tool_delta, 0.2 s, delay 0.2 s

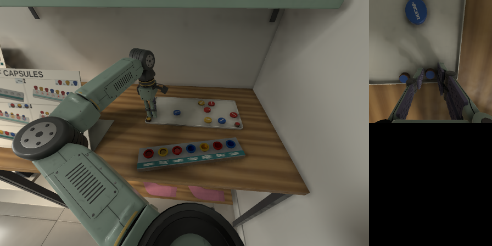R -155 419 509, 0 100 0, -12 0 -99, 30. Base. Head 6 45. Camera 1247, 0 70 71, 100 0 0

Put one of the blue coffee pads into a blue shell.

R500500500500500500470
